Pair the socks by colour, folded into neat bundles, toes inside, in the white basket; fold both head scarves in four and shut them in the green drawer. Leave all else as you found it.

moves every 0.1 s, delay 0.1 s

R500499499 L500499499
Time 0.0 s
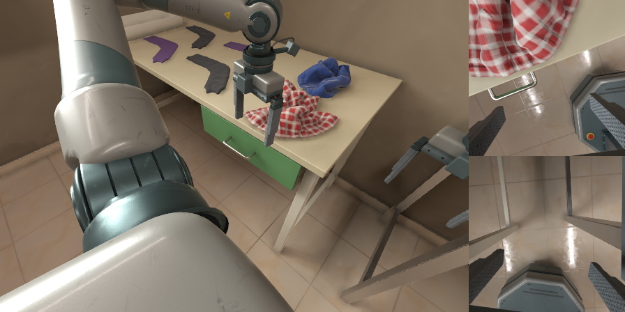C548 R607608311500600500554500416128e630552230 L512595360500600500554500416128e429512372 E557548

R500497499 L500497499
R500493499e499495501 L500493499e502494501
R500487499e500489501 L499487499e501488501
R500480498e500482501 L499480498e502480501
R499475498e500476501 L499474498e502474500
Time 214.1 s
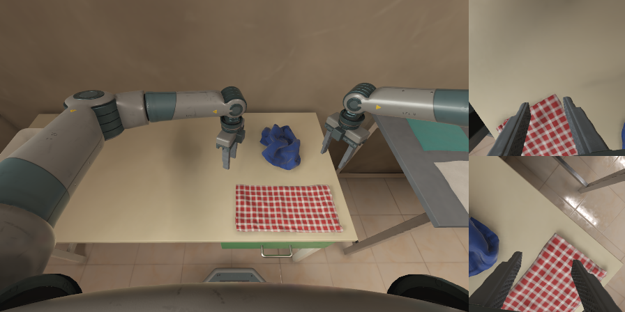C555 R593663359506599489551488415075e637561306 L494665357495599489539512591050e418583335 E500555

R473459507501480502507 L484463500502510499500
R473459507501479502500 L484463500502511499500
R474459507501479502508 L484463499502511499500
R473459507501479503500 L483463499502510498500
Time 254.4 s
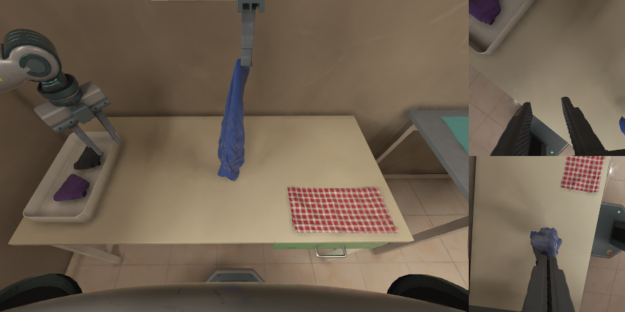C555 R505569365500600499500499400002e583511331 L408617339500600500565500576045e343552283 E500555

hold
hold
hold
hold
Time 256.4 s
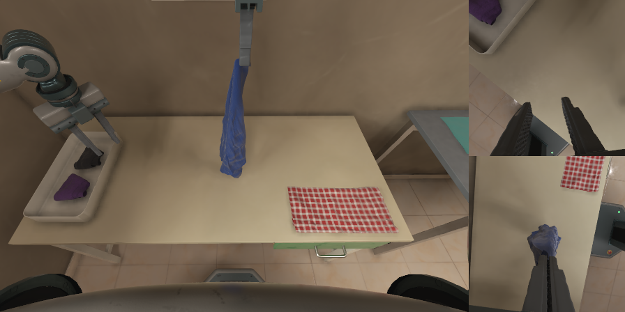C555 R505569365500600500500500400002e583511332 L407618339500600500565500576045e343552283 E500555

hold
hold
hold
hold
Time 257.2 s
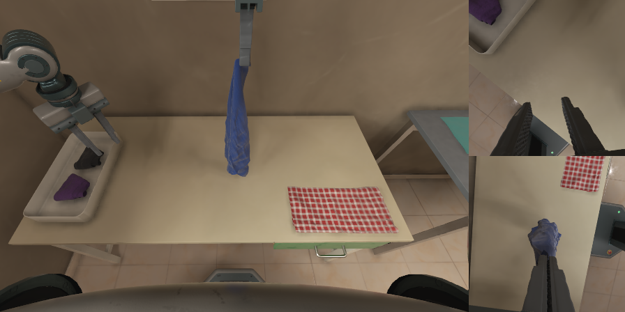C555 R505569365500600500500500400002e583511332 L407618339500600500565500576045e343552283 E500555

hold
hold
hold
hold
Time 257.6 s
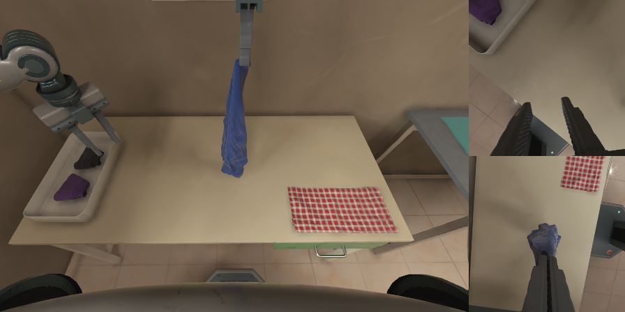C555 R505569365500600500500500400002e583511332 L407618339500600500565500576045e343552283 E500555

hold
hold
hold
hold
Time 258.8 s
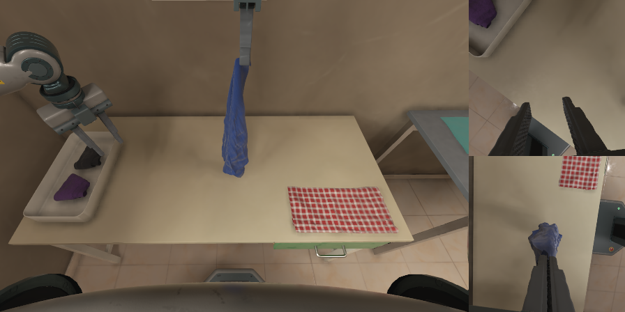C555 R505569366500600499493499400002e583510332 L410618340500600503568498573048e344553284 E500555

R502499505501518500500 L523505505508512500500
R502499505501518500500 L523505505508512500503
R501499505501518500500 L522505504508512501500
R501499504500518501500 L522505504509512501500
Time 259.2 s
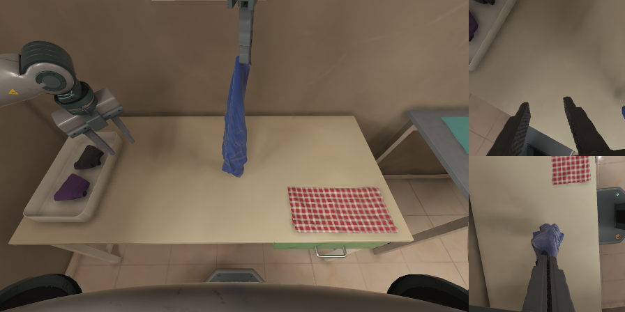C555 R505569368501600500473500404002e582510331 L417620342500599512578492563051e345554287 E500555

R502499504500517501500 L523505504509513501500
R502499505500517500500 L523505505508513500503
R502499505500518500500 L523505505508513500500
R502499505501518500500 L522505505508512500500
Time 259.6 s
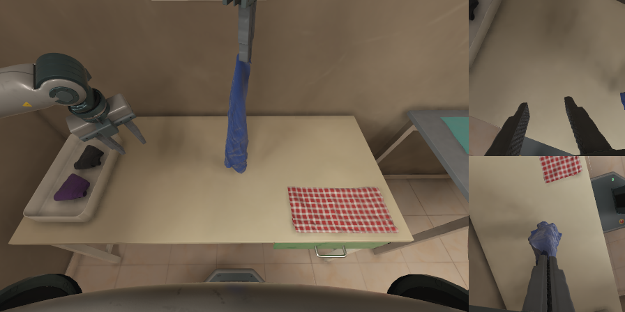C555 R506569370500600499455499411002e581509331 L423622344502598521586488550054e347556290 E500555

R502499505501518500500 L522505505508512501500
R502499505501518500500 L522505505508512501504
R502499505500518500500 L523504505508512501500
R502499505500518500500 L523504505509512500500e507505509
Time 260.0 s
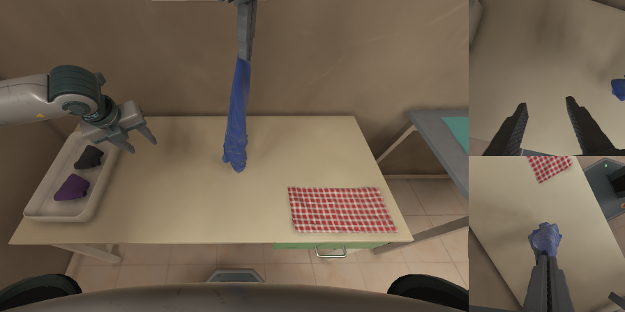C555 R506569372500600500438500422002e581508331 L430624346504596529592485537058e349559292 E500555

R502499505500517500500 L523505505509512500500
R502499505500517500500 L522505505509513500503
R502499505500518500500 L522505505508513501500
R502499505501518500500e495496500 L523505504508513501500
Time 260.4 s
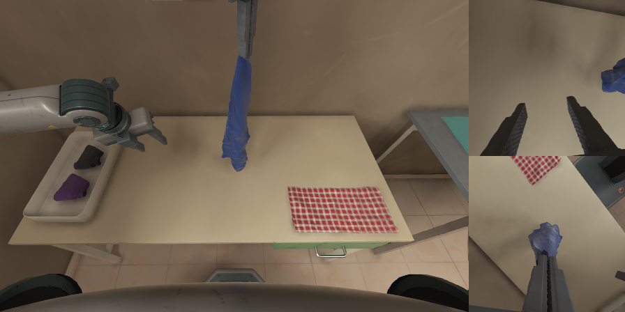C555 R506569374500600499424500435002e579507331 L437626348509592537596482522061e351560295 E500555

R502499504501518500500e496496499 L523505504508512501500
R502499505501518500500e495496499 L523505504508512501503
R502499504500518501500 L522505505508512500500
R502499505500518500500 L522505505508512500500
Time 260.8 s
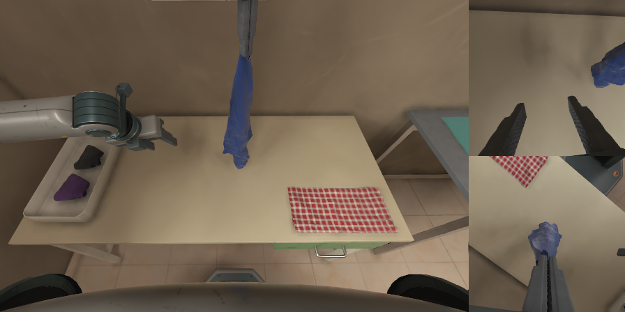C555 R506569376500600500412500452002e578506331 L444628350513589544598482507064e353563298 E500555

R501499505500517500500 L522505505509512500500
R501499505500517500500 L522505505509513501504
R502499505500517500500 L522505504509513501500
R502499505501518500500 L523505505508513501500
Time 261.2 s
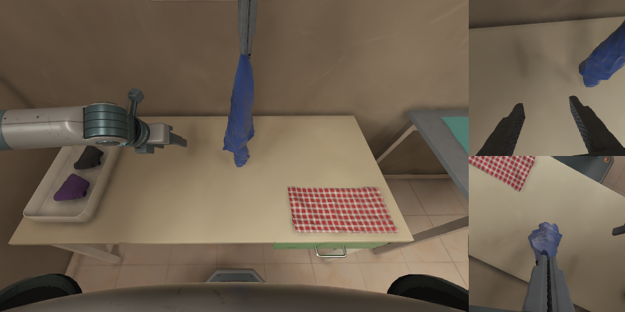C555 R506569378500600500405500470002e577505331 L451630352519585550598483491068e355567299 E500555

R502499504501518500500 L523505505508512501500
R502499504501518500500 L523505505508512500503
R502498505500518501500 L522505505508512500500
R502498505500518500500 L522505505509512500500
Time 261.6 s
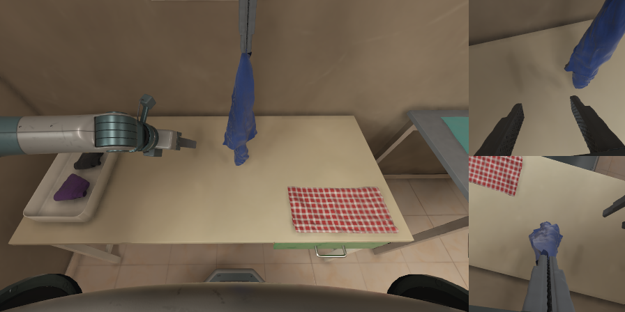C555 R506569380500600500401500487002e576505330 L457632354525581553596485478071e358570301 E500555

R502499505500518500500 L522505505509512501500
R502499505500518500500 L522505505509513501504
R502499505500517500500 L522504505508513501500
R502499505501517500500 L523505504508513501500
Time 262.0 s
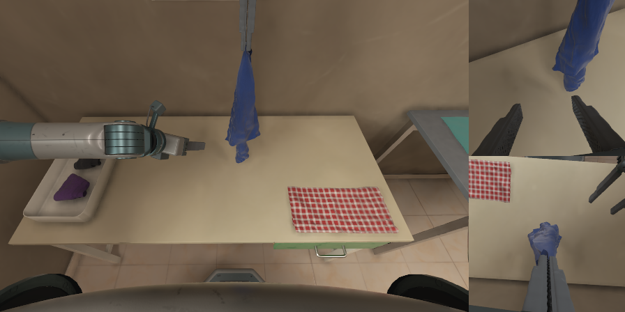C555 R506569383500600500401500510002e575504330 L465634356533575557592489462075e359573302 E500555

R502499504501518500500 L523505504508512500500e508506506
R502499504501518500500 L522505505508512500503
R502499504500518500500 L522505505508512500500
R502499505500518500500 L522505505508512501500
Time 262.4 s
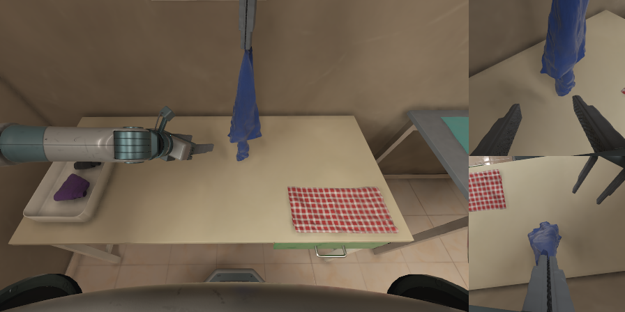C555 R507569384500600500404500529002e573503330 L472636358541570558586493449078e361576304 E500555

R502499505500518500500 L522505505509512501500
R502499505500517500500 L521504504508512501500
R502499503500512500500 L515504502506509500500
L509502501503505500503
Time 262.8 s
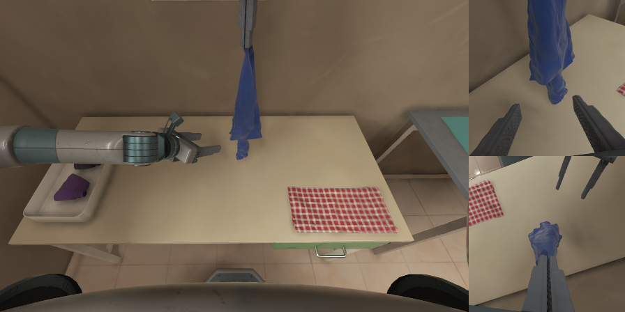C555 R507569387500600500412500548002e572503330 L478638360548565559578499437078e364578305 E500555

L505500499
hold
hold
hold
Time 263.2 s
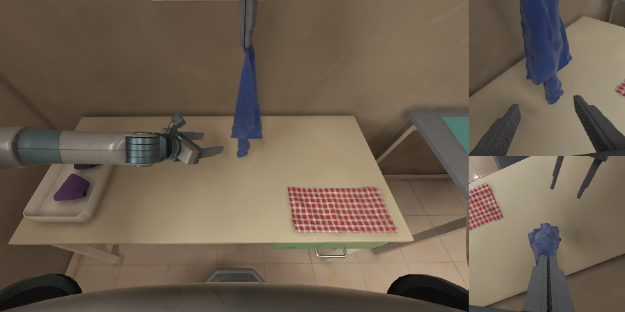C555 R507569387500600500414500551002e571503330 L480639360550564558576500435081e364579306 E500555

hold
hold
hold
hold
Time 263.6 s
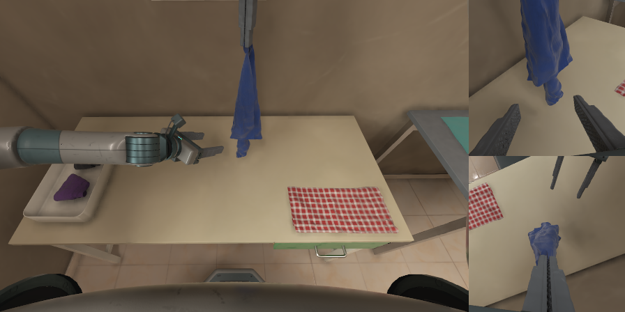C555 R507569387500600500414500551002e571503330 L480638360550564558576500435081e364579306 E500555

R502499498
hold
L502499499
hold
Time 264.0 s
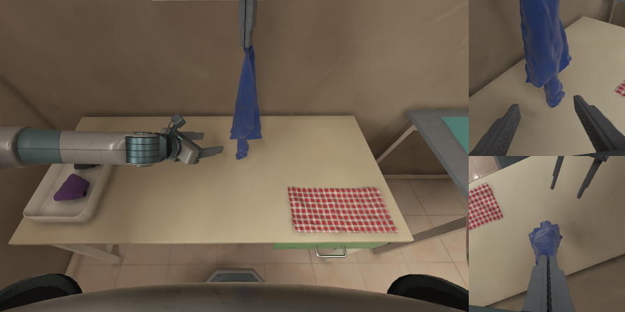C555 R507569387500600500414500551002e571503330 L480638360550564558576500435081e364579306 E500555

hold
L501499499
hold
hold
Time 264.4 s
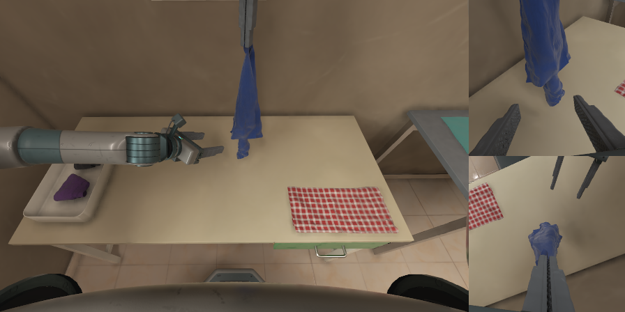C555 R507569387500600500414500551002e571503330 L480638360550564558576500435081e365579306 E500555

hold
hold
hold
hold
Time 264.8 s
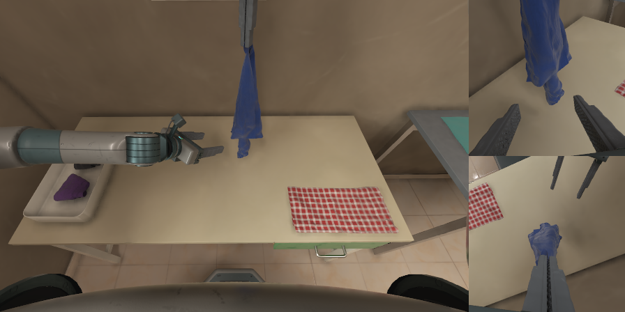C555 R507569387500600500414500551002e571503330 L480638360550564558576500435081e364579306 E500555

hold
hold
hold
hold
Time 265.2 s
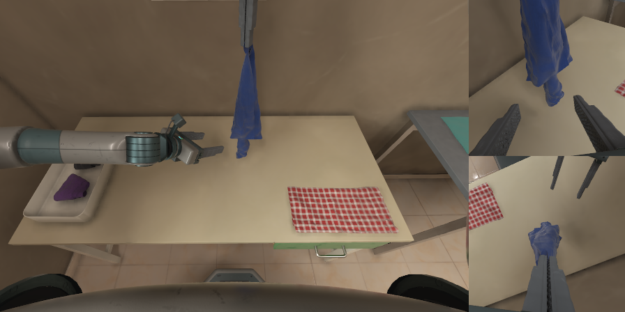C555 R507569387500600500414500551002e571503330 L480638360550564558576500435081e364579306 E500555

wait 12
R502499498500493500500
R502499498500485501500
R502499498500479501500
R502499499500476500500
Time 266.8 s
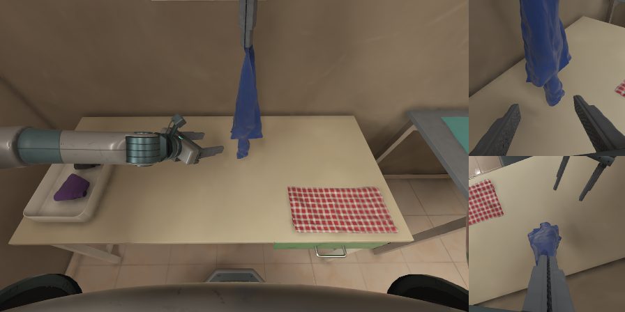C555 R507569387500600500411500545002e572503331 L480638360550564558576500435081e365579306 E500555

R502499499501476500500
R501499499501476500500
R501499498501476500500
R501499498500475500500e497504502
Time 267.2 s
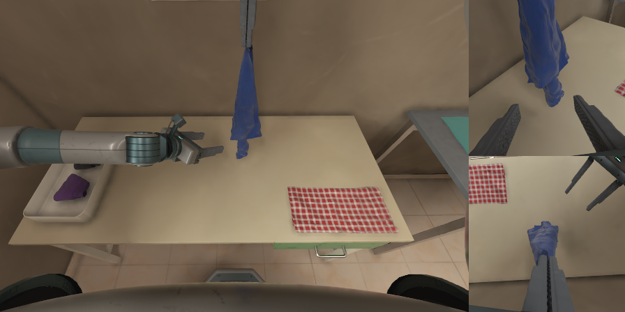C555 R507569387500600500402500520002e572505331 L480638360550564558576500435081e364579306 E500555

R502499499500475500500
R502499499500475500500
R501499499500475500500
R501499498500476500500
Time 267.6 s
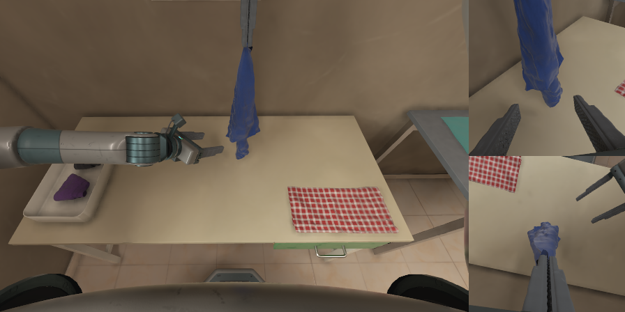C555 R507569387500600500400500492002e573506331 L480638360550564558576500435081e364579306 E500555

R501499498500476500500
R502499498500476500500
R502499498500475501500
R502499499500475501500
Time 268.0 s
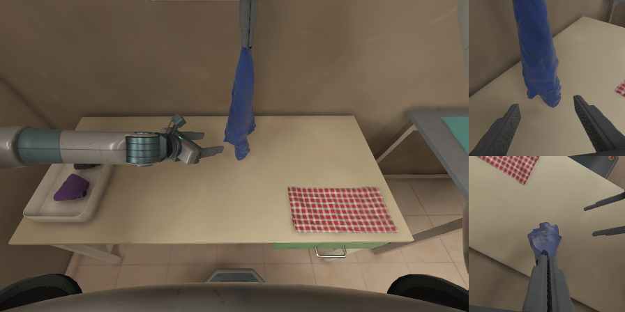C555 R507569387500600500407500462002e573507332 L480638360550564558576500435081e364579306 E500555

R502499499500475500500
R501499499500476500500
R501499498500476500500
R501499498500476500500
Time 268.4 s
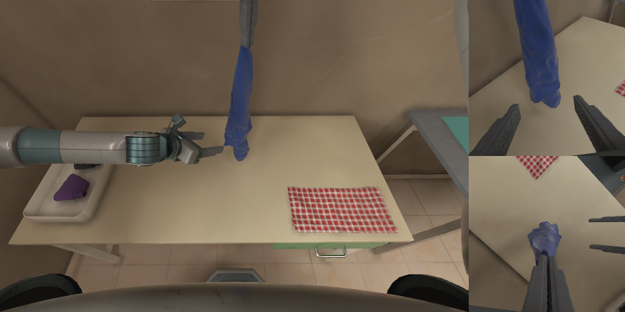C555 R507569387500600500422500438002e573509333 L480638360550564558576500435081e364579306 E500555

R502499498501475500500
R502499498501475500500
R502499498500475500500
R501499499500476500500
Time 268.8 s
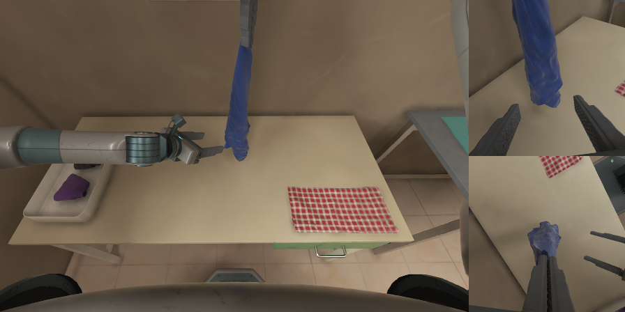C555 R507569387500600500442500419002e574510333 L480638360550564558576500435081e364579306 E500555

R501499499500476500500
R502499499500476500500
R502499499500475500500
R503499499500475500500
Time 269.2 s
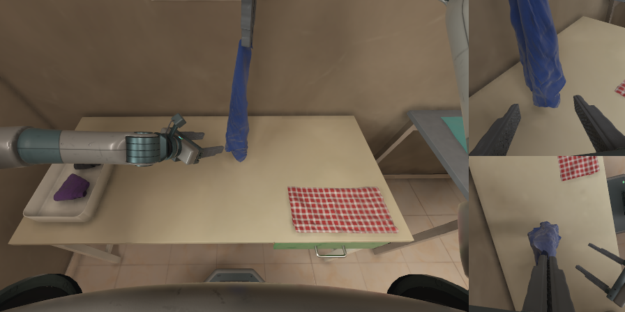C555 R507569387500600500466500406002e574512334 L480638360550564558576500435081e364579306 E500555

R503499499500476500500
R503499499500476500500
R503499499500476500500
R502499499500475500500
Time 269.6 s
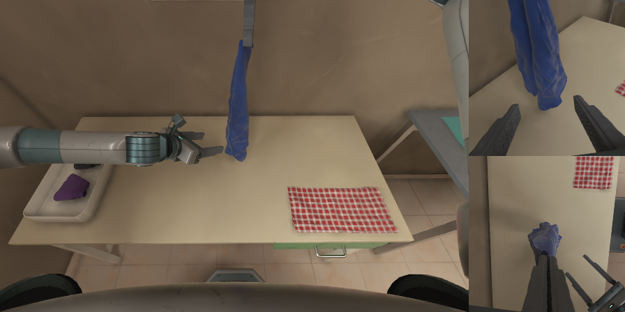C555 R508569387500600500493500400002e574513334 L480638360550564558576500435081e364579306 E500555

R502499498500475500500
R502499498500475500500e498502501
R503499499500476501500
R503499499500476501500
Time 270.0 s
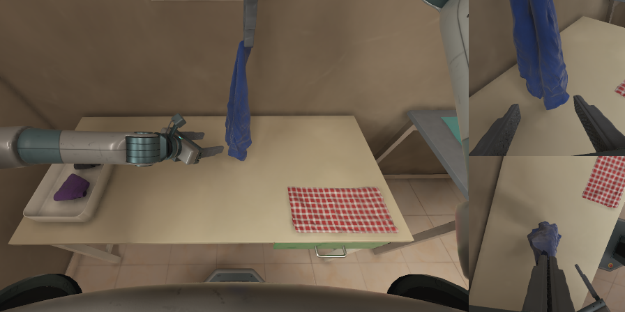C555 R508569387500600500521500402002e574514335 L480638360550564558576500435081e364579306 E500555

R503499499500476500500
R503499499501476500500
R502499499501475500500
R502499499500475500500
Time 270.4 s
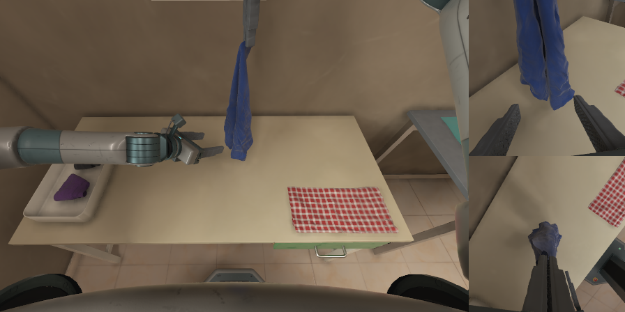C555 R509569388500600500546500411002e575515335 L480639360550564558576500435081e364579306 E500555

R502499499500475500500
R503499499500476500500
R503499499500476500500
R503499499500476500500
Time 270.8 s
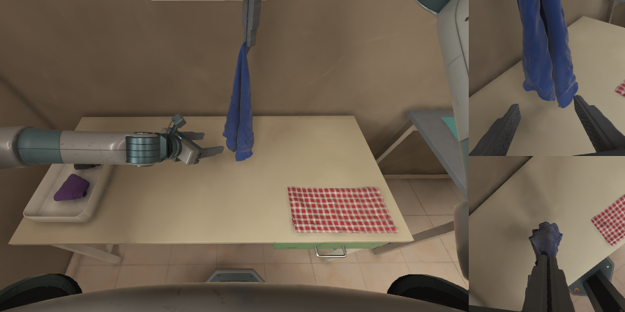C555 R509569388500600500566500425002e575516335 L480639360550564558576500435081e364579306 E500555

R503499499500476500500
R503499499500476500500
R502499499500475500500
R502499499500476500500
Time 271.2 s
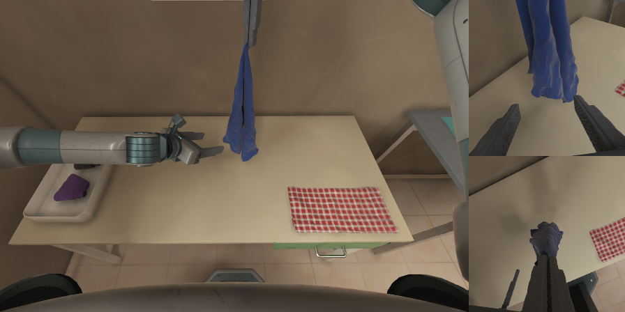C555 R510569388500600500586500449002e575517336 L480639360550564558576500435081e364579306 E500555

R502499499501483500500
hold
R502499498
R502499498500499500500
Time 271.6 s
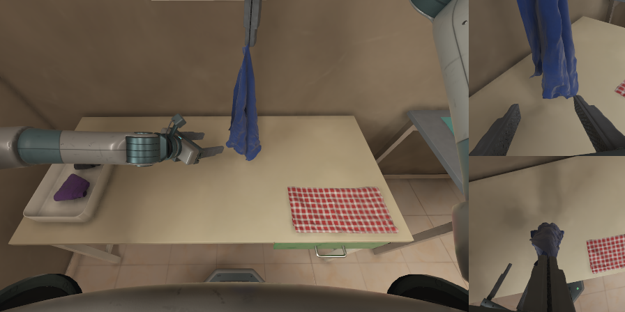C555 R510569388500600500594500465002e576518336 L480639360550564558576500435081e364579306 E500555

hold
hold
hold
hold
hold
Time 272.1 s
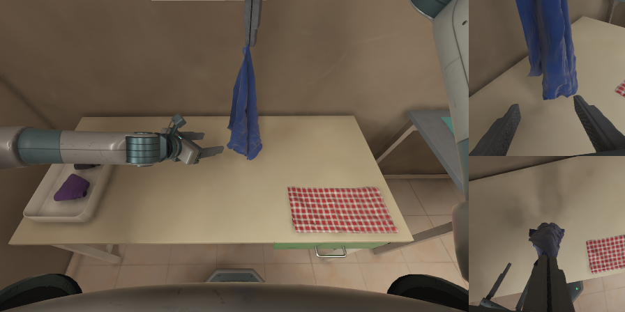C555 R510569388500600500594500465002e576518336 L480639360550564558576500435081e364579306 E500555

hold
hold
hold
hold
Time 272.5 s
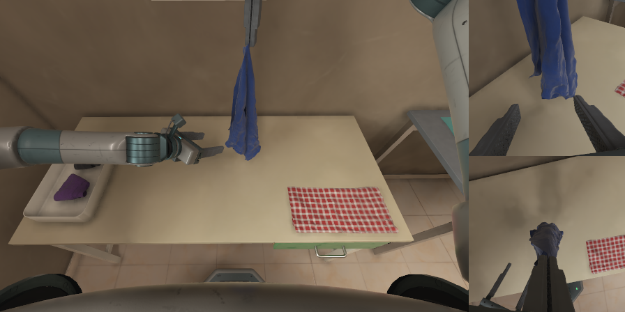C555 R510569388500600500594500465002e576518336 L480639360550564558576500435081e364579306 E500555

hold
hold
hold
hold
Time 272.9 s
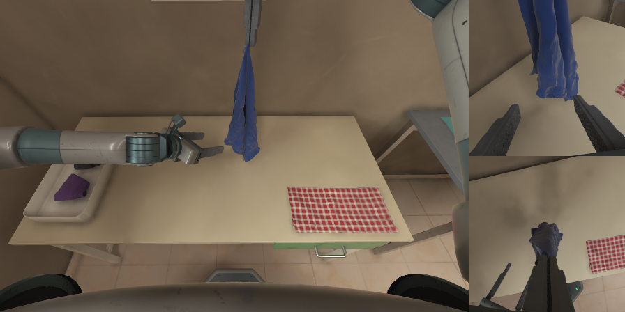C555 R510569388500600500594500465002e576518336 L480639360550564558576500435081e364579306 E500555

hold
hold
hold
hold
hold
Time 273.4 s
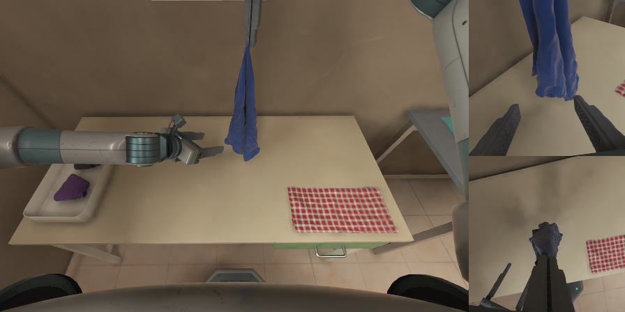C555 R510569388500600500594500465002e576518336 L480639360550564558576500435081e364579306 E500555

hold
hold
hold
hold
